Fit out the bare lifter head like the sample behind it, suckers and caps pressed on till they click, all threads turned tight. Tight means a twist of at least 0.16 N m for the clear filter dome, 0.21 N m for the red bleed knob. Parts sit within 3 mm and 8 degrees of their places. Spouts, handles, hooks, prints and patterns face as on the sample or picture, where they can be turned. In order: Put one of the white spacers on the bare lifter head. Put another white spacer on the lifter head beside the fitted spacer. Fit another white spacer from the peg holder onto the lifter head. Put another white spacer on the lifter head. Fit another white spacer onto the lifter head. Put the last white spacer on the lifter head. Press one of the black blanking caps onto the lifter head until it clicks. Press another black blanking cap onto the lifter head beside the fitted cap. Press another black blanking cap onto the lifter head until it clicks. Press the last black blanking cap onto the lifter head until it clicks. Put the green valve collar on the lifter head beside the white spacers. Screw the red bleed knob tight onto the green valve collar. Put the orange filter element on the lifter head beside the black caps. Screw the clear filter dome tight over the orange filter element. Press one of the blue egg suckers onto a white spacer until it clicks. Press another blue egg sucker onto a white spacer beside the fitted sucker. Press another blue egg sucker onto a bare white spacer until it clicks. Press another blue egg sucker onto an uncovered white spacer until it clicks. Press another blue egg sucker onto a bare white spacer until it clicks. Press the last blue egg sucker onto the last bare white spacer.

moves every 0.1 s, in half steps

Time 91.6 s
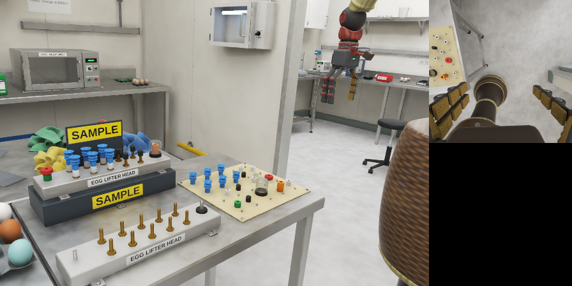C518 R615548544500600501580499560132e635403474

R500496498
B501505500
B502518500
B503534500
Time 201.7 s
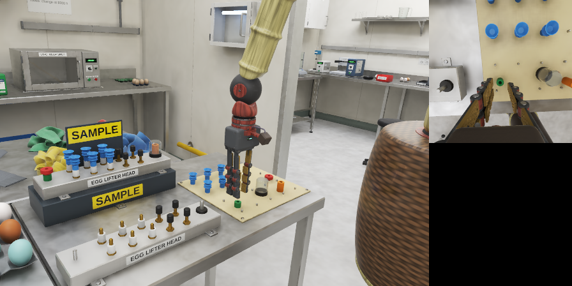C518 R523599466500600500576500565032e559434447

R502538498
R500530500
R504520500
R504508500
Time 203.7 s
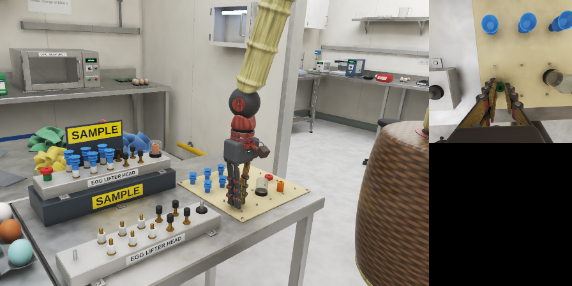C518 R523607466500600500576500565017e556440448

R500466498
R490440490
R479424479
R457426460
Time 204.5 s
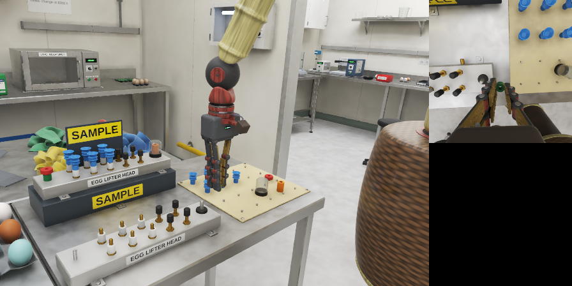C518 R505587451501600501576499565017e556428433

R421492429
R421494429
R421494429
R419494429
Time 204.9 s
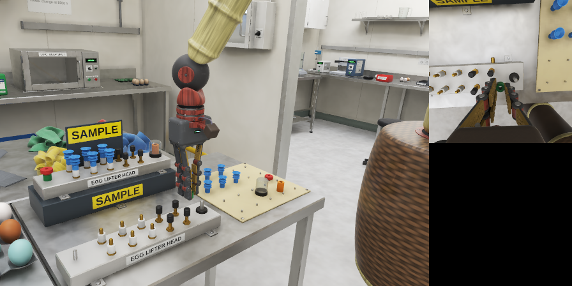C518 R487586436501600501576499565017e548433424

R419496429
R419496429
R419496429
R419496429
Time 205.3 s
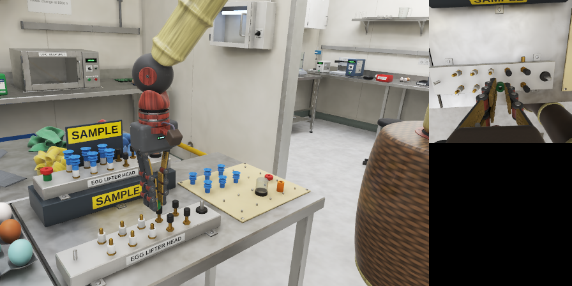C518 R469586420501600500576499565017e540440415

R421496429
R421494427
R419494429
R423498431
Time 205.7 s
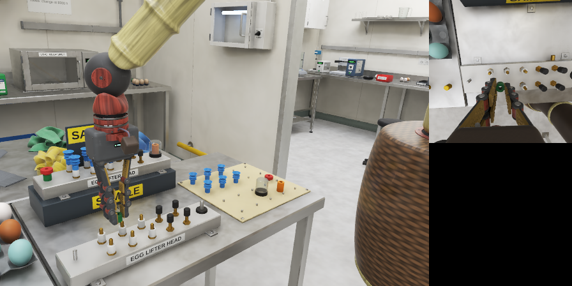C518 R451586405501600500576499565017e533450407

R428502435
R442508448
R457514460
R477516477
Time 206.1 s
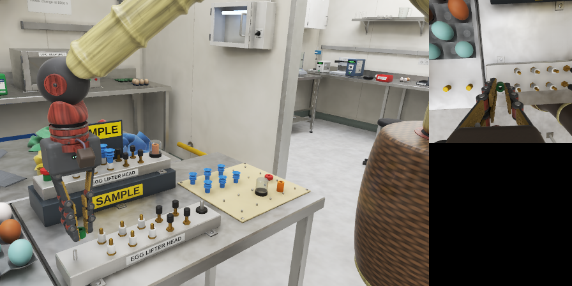C518 R438588393501600500576499565017e527462401

R492512490
R500506498
hold
hold
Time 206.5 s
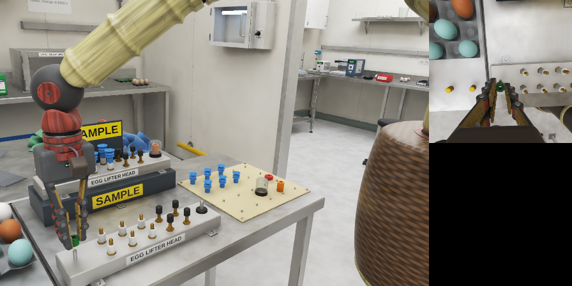C518 R436591392500600500576500565017e526465400

hold
hold
hold
R504494502
R506494502
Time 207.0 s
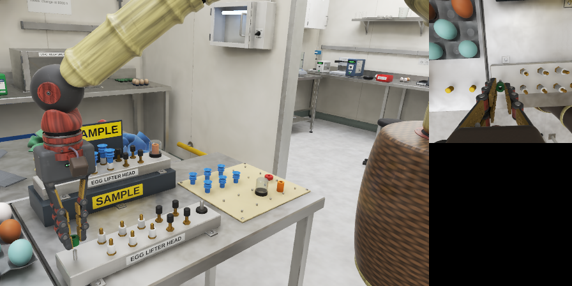C518 R436591392500600500576500565017e526465400

hold
hold
hold
R502502498
R502510496
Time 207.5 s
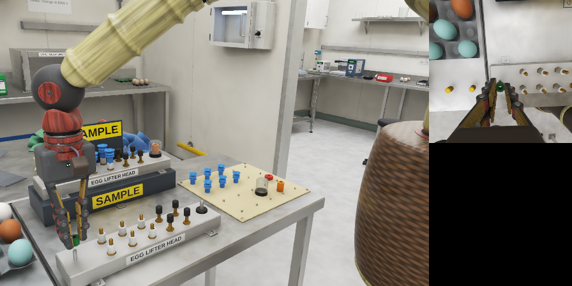C518 R436591392500600500576500565017e526465400

R504516498
R504516498
R504514500
R504514500
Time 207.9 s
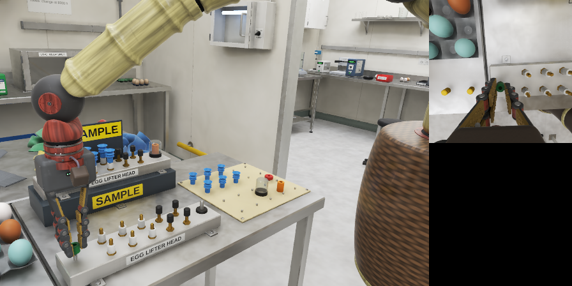C518 R436595392500600500576500565017e525468400

R504516500
R504516500
R504510500
R502504500
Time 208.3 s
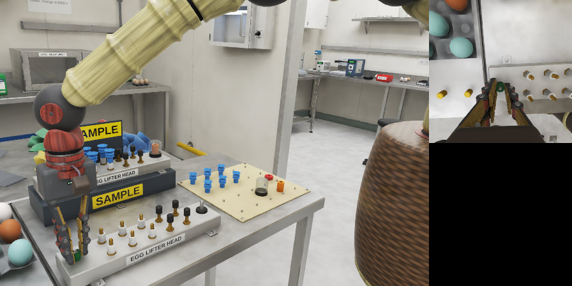C518 R436599392500600500576500565017e524471400

hold
hold
R506498500500500500514
hold
hold
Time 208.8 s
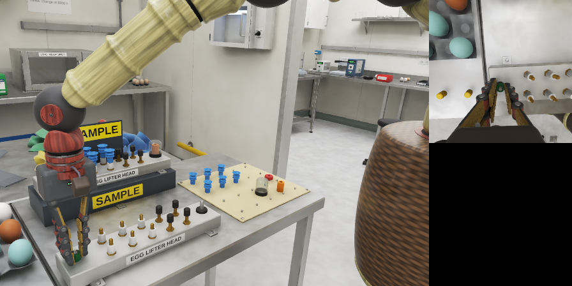C518 R436599392500600500576500565017e524472400

hold
hold
R502494498
R502492498
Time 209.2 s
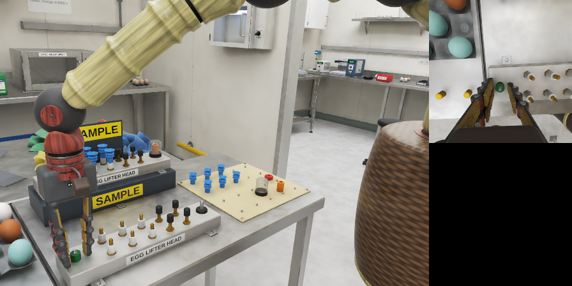C518 R436600392500600500576500565031e524472400

R504480500
R506466502
R517446515500498502500
R533438531500496500500
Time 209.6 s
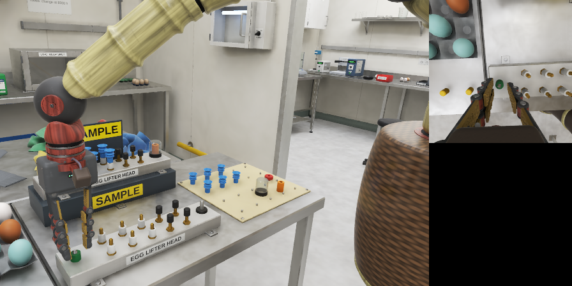C518 R437594393500600500575500566031e526466400

R556448556500492500500
R573470573500486500500
R583486583500480498500
R581494583500474498503
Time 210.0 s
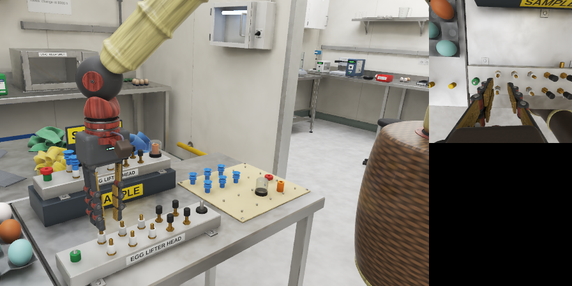C518 R451587407499600500569501573031e533450408

R581498583500468498503
R583500583502466500504
R583498583502466500500
R583498583500464498503
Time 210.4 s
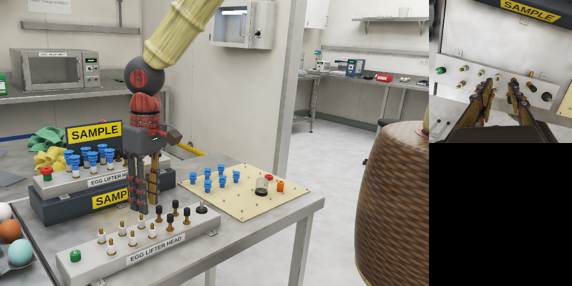C518 R468588425499600500549500587034e540441418

R581496583500464498500
R583498583500464500505
R583498583502466500500
R583498583502466498500
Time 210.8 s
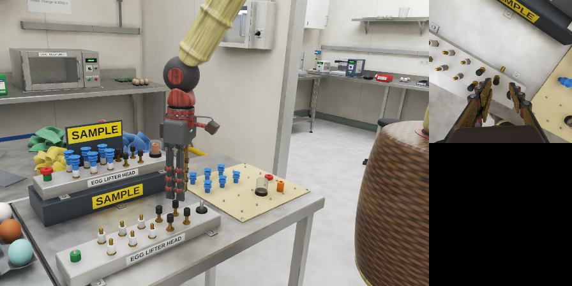C518 R485588443499600500525501597039e547435429

R581498583502464498500
R581498583500464500500
R581498583500466500500
R583498583502466498500
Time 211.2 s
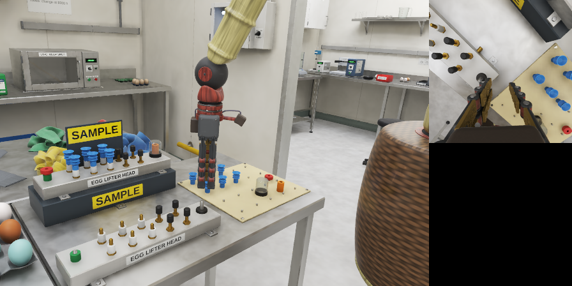C518 R502588461499600499500501600039e555431440

R581498583502464498500
R581498583500464500500
R583498583500464500500
R583500583502466500500
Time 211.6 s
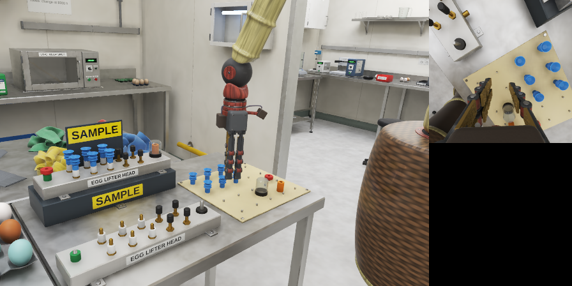C518 R519589479499600499474501596039e564429451

R579498583502466500500
R581498583502466500500
R581498583502466498500
R581500583502470498500
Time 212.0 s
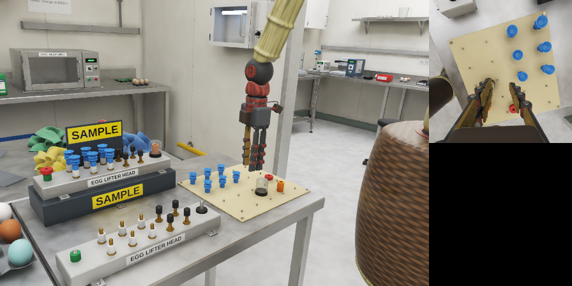C518 R536589497499600500451500587039e574429462

R577506581502476500500
R573512577502484500500
R560524562500490498500
R542530544502494498500
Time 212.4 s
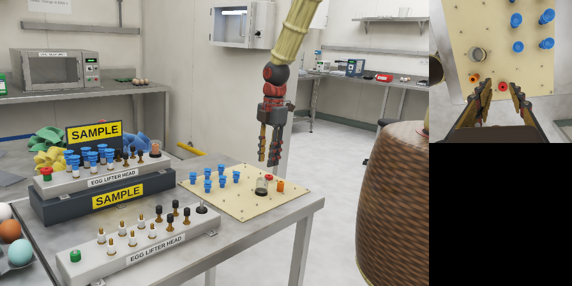C518 R551592513499600499439500580039e582432473

R523530523
R508520508502500500500
R504510500
hold
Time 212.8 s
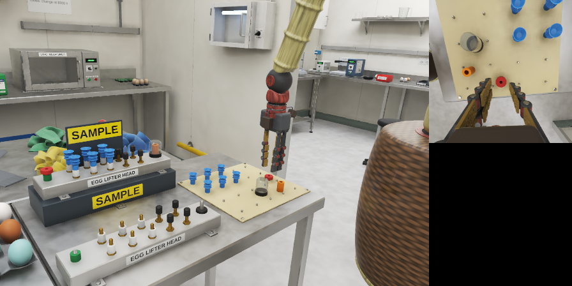C518 R554598516500600500439500579039e582436477

hold
hold
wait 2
R500498500
hold
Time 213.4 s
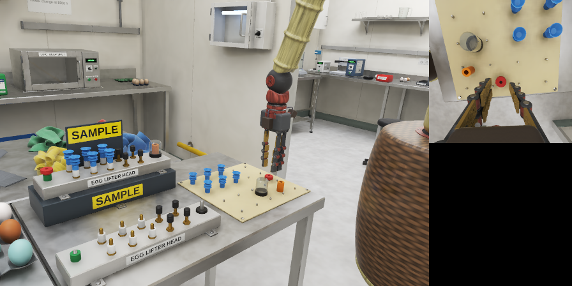C518 R554598516500600500439500579039e582436477

hold
hold
R502516500
R500534500
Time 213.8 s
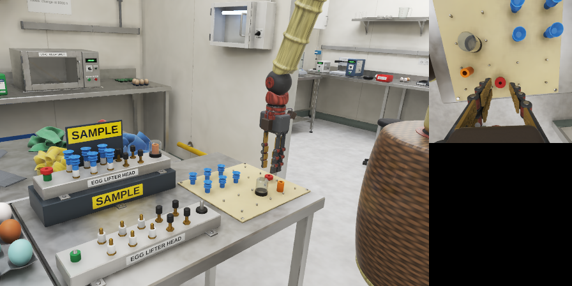C518 R554600516500600500439500579039e582437477

R502540498
R502530500
R504518500
R502508498
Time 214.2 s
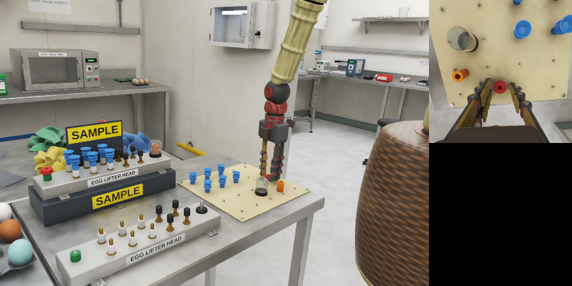C518 R553606516500600500439500579039e580443480

hold
hold
hold
R502502498500500500461
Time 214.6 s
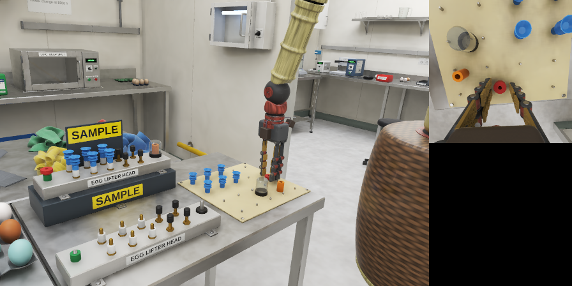C518 R553606516500600500439500579039e580443480

hold
hold
hold
hold
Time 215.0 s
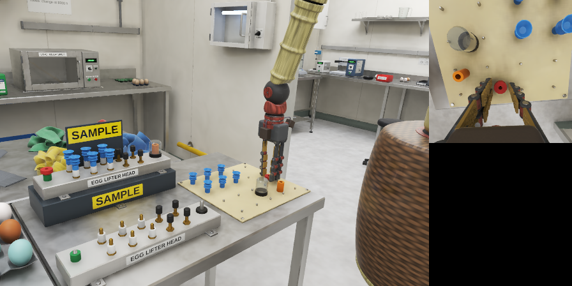C518 R553606516501600500439501579037e579443480

hold
hold
hold
hold
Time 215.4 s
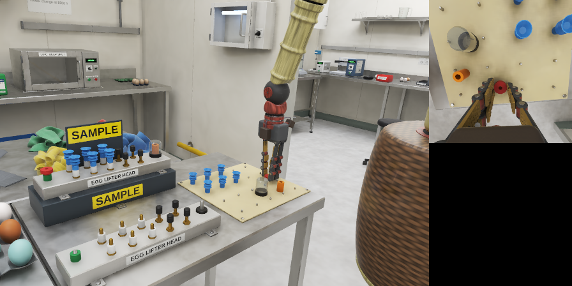C518 R553607516501600500439501579028e579443480

hold
hold
hold
R502486500
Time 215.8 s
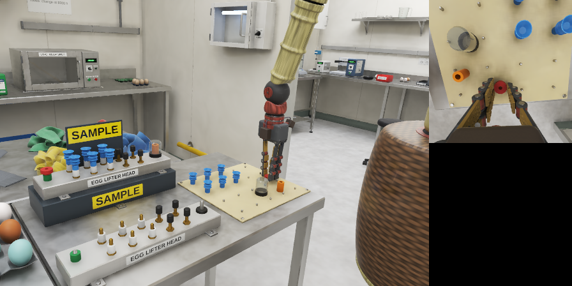C518 R553606516500600500439500579028e580443480

R500468498
R491438486500498502500
R477418469500494500500
R456420448500488500500
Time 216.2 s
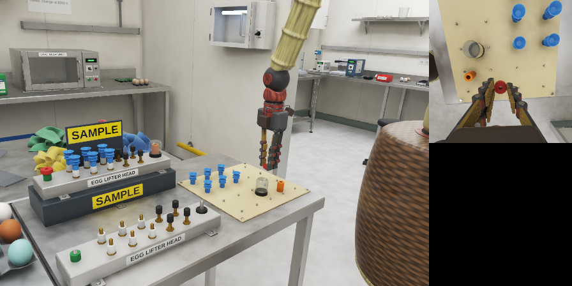C518 R550594512500600501436499577028e581434474

R439440432498484500500
R427464421498478500500
R423478417498472500500
R423490415498466500500
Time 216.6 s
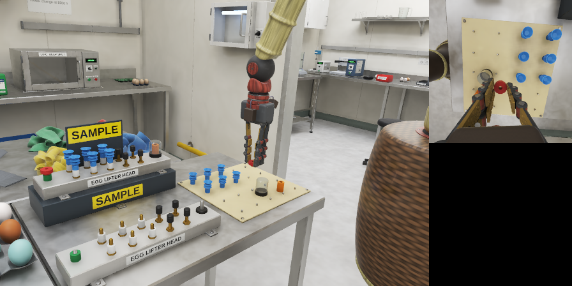C518 R534587495500600501424500565028e574427462

R423494415498464502500
R423496415498464502500
R423494415498466502500
R423496415500466502500
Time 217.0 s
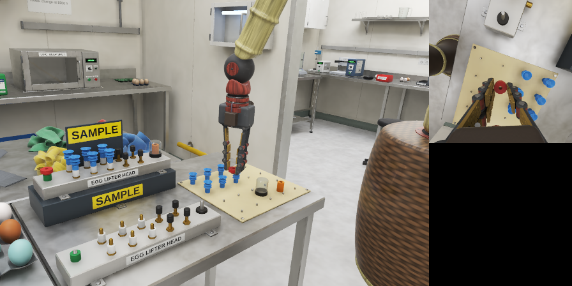C518 R519586480500600501411500546028e565428451

R423498415500464502500
R423498415498464500500
R421496415498464500500
R423496415498464502500
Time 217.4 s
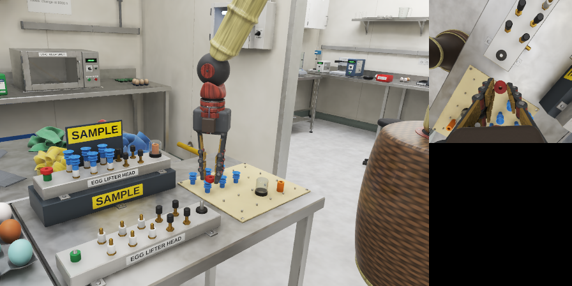C518 R500586460501600501402501519028e556430439

R423496415498464502500
R423496415498466502500
R423496415498466502500
R423496415498466502500
